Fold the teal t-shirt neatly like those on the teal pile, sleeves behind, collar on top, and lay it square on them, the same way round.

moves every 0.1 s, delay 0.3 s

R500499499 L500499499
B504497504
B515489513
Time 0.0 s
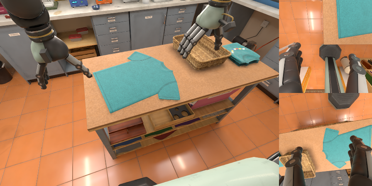C550 R557567365500600500403500477126t500425645i523574647m500574647r477574647e594492300 L434578338500600501597500523126t500576645i523426647m500426647r477426647e397493272

B527480523
L501502504 B533475528
B531477526
R501500499 B520485517
hold
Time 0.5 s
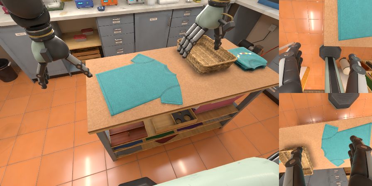C550 R557567366500600500403500477126t500425645i523574647m500574647r477574647e594492299 L434578340500600501597500523126t500576645i523426647m500426647r477426647e397494274

hold
hold
hold
hold
hold
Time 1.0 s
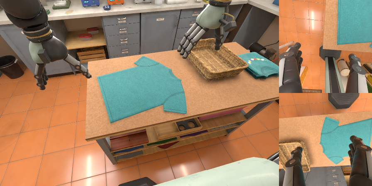C550 R556566364500600500403500477126t500425645i523574647m500574647r477574647e594491300 L433577338500600501597500523126t500576645i523426647m500426647r477426647e396493272

hold
hold
hold
hold
hold
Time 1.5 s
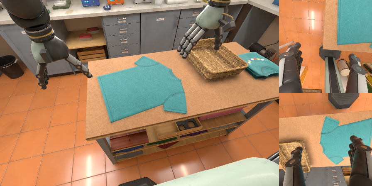C550 R557567365500600499403500477126t500425645i523574647m500574647r477574647e594492299 L434578338500600500597500523126t500576645i523426647m500426647r477426647e397493272

R501500500
R503498499
R506496498501500500500
R509495497502499501500
R512495497
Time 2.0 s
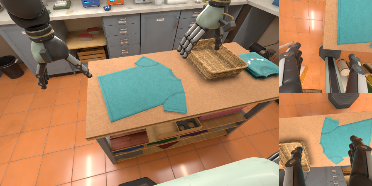C550 R557567365500600500403500477126t500425645i523574647m500574647r477574647e594492300 L434578338500600501597500523126t500576645i523426647m500426647r477426647e397493272

R514495498501499501500e505498493
R516494498502499501500e506497490
R518493496503499501500e509498488
R520493495503499501500e511499488
R522493494503498501500e512500487
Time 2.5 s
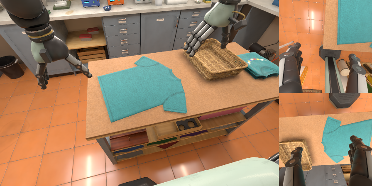C550 R563565365498600502403499475126t500425645i523574647m500574647r477574647e597491297 L434578338500600501597500523126t500576645i523426647m500426647r477426647e397493272

R524494493503498502500e514501485
R525495492503497502500e515503484
R526496492503497503500e515504483
R526497490503497503500e516505482
R526499489503496503500e518507481
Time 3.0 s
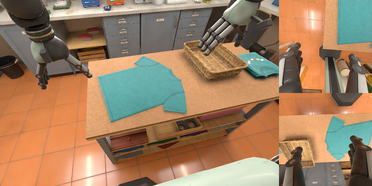C550 R575562363495600508404497472126t500425645i523574647m500574647r477574647e605492288 L434578338500600501597500523126t500576645i523426647m500426647r477426647e397494273

R524501488504495504500e519509481
R523504488504494505500e519512480
R521506488504494505500e518514481
R519508487504493505500e518516482
R515510487504492505500e519519483
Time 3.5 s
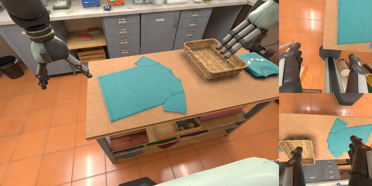C550 R589562358487598514407492464126t500425645i523574647m500574647r477574647e616496276 L434578339500600501597500523126t500576645i523426647m500426647r477426647e397494273

R511513488504491506500e518521485
R507516489505490507500e518524486
R503518490505489507500
R499519491505488507500
R494520493506488507500
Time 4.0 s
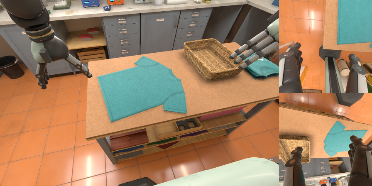C550 R598568352473594518415485449126t500425645i523574647m500574647r477574647e627506265 L433578339500600501597500523126t500576645i523426647m500426647r477426647e397493273

R489521494506488508500e513531497
R485522495505488508500e512533501
R482522496504489507500e509532506
R478523497503490507500e507532509
R475523498502490507500e506533512
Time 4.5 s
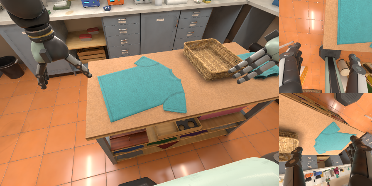C550 R595579349455587520431481430126t500425645i523574647m500574647r477574647e635522260 L433578339500600501597500523126t500576645i523426647m500426647r477426647e397494273

R471522499501490506500e504532517
R468521499501489505500e501530521
R466519499501488504500e499525523
R464515499501488503500e496521526
R462513498501488502500e494519528
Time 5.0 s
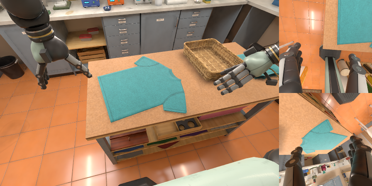C550 R582592348441580513449476417126t500425645i523574647m500574647r477574647e639539264 L433578339500600501597500523126t500576645i523426647m500426647r477426647e397494273

R462511498502487501500e492516528
R463509498503486500500e491512528
R465507497503486499500e490508529
R467505496503486498500e488501529 Le501501502
R469504496503486497500e487496528
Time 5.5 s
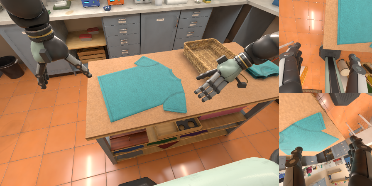C550 R562600348436577500472477407126t500425645i523574647m500574647r477574647e637550277 L433578339500600501597500523126t500576645i523426647m500426647r477426647e397494273

R472502496504486495500e486493529
R476501496505486494500e485491527
R480501496505487493500e486486524
R484500496505488493500e485483521
R488498497505489492500e484482520
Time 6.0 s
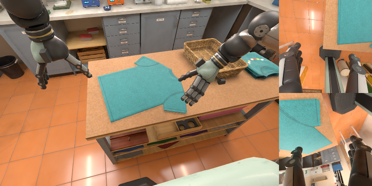C550 R546603346442581489496484401126t500425645i523574647m500574647r477574647e631550292 L433578338500600501597500523126t500576645i523426647m500426647r477426647e397494273

R492498497505490492500e484481517
R495498498505490491500e487478514
R498498499505491491500e486477512
R501497500505492491500e486477510
R504496501505493491500e486477508
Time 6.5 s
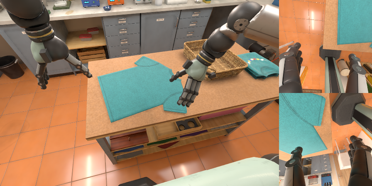C550 R540604345457589486516492402126t500425645i523574647m500574647r477574647e623541303 L434578338500600501597500523126t500576645i523426647m500426647r477426647e397493273

R505495501505494491500e487477506
R507494502505495491500e488478504
R509494502505495491500e488479503
R509494502504496492500e489479501
R510493503504497492500e489480501
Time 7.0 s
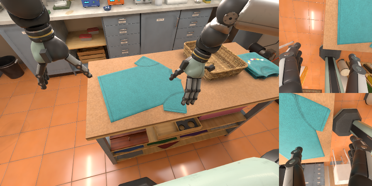C550 R542602346475596489529497404126t500425645i523574647m500574647r477574647e617529307 L434578338500600501597500523126t500576645i523426647m500426647r477426647e397493273

R510493503504497492500e490482500
R510493502503497493500e492484499
R509494501503498494500e492486499
R508494501503499495500e493487499
R507494501502499496500e494489499
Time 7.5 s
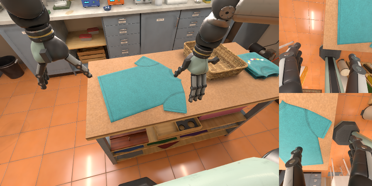C550 R548599349490599495535499406126t500425645i523574647m500574647r477574647e612518306 L434578338500600501597500523126t500576645i523426647m500426647r477426647e397493273

R506495501502499496500e494491499
R505496501e494493500
R503497500501500498500
R502498499
hold
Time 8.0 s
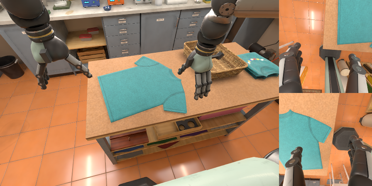C550 R552597350499600500537500407126t500425645i523574647m500574647r477574647e610512305 L434578338500600501597500523126t500576645i523426647m500426647r477426647e397493273

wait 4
R499498498
hold
hold
hold
R499501499t500503500i500497500m500497500r500497500 L502503499500497500500t500497500i500503500m500503500r500503500
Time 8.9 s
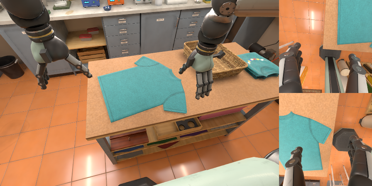C550 R553597350500600500537500407126t500425645i523574647m500574647r477574647e610511304 L434578338500600501597500523126t500576645i523426647m500426647r477426647e397494273

R499503499t500506500i500494500m500494500r500494500 L504507499500493500500t500493500i500507500m500507500r500507500
R500505499t500509500i500491500m500491500r500491500 L506509499500491500500t500490500i500509500m500509500r500509500
R500506499t500510500i500490500m500490500r500490500 L507510499500490500500t500489500i500510500m500510500r500510500
R499507499t500510500i500489500m500489500r500489500 L507511499500489500500t500490500i500510500m500510500r500510500
R499508499t500508500i500489500m500489500r500489500 L507512499500488500500t500492500i500511500m500511500r500511500
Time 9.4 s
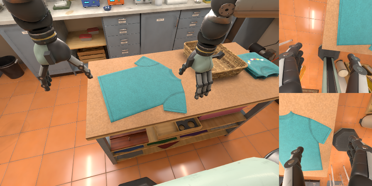C550 R553598350500600500537500407122t500429645i523569647m500569647r477569647e609511305 L435580339500600501596500530122t500571645i523431647m500431647r477431647e397494274

R499508499t500506499i500489499m500489499r500489499 L508513499500487500500t500494500i500511500m500511500r500511500
R499508499t500506499i500489499m500489499r500489499 L509513500501486500500t500495500i500511500m500511500r500511500
R499509499t500506500i500489500m500489500r500489500 L509514500500485500500t500494500i500511500m500511500r500511500
R499510500t500508499i500489500m500489500r500489500 L510515499500485500500t500493499i500511500m500511500r500511500
R499510500t500509499i500489500m500489500r500489500 L511517499500484500500t500492499i500511500m500511500r500511500
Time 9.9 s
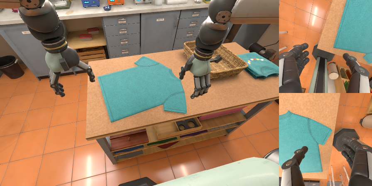C550 R553602350500600500537500407093t500441645i523552647m500552647r477552647e610513306 L439587339499600500587500550094t500559646i523447647m500447647r477447647e397498278

R499510499t500510500i500489500m500489500r500489500 L510517500500483500500t500491500i500512500m500512500r500512500
R499510499t500510500i500495500m500495500r500495500 L510517500500483500500t500490500i500505500m500505500r500505500
R499510499t500510500i500495500m500495500r500495500 L511517499501483500500t500490500i500505500m500505500r500505500
R499511499t500510500 L511518499501483500500t500490500
R499511500t500506500i500499500m500499500r500499500e495501505 L511518499500482500500t500490500
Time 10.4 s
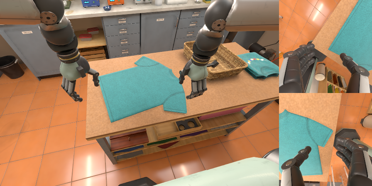C550 R553608350500600500537500407067t500452645i523536646m500536646r477536646e609515308 L445596339499600500567501574068t500549645i523464647m500464647r477464647e398504284

R499511500t500508499i500495499m500495499r500495499 L511518500500482500500t500492499i500506499m500506499r500506499
R499511500t500501500i500499500m500499500r500499500 L511518500500482500500t500499500i500501500m500501500r500501500e507512511
R499512499t500503500 L512518499500483499500t500499500e507511510
R499511499t500508499i500497500m500497500r500497500e498510507 L512517499501483500500t500499500i500498500m500498500r500498500e506513511
R499510499500499500500t500502500i500501500m500501500r500501500e499512507 L510517499501483500500t500498500e506515511
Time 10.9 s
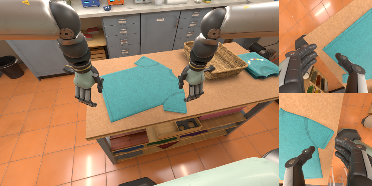C550 R552615351500600500537500407051t500463645i523532646m500532646r477532646e608517310 L452607340499600500538500592050t500536645i523469647m500469647r477469647e400511290

R499510500e499511506 L510517500500483500500
R499510499e497509506 L510516500500484500500
R499510499 L510515500500484500500
R499508499 L510515499500485499500
R499508499 L509514499500486500500
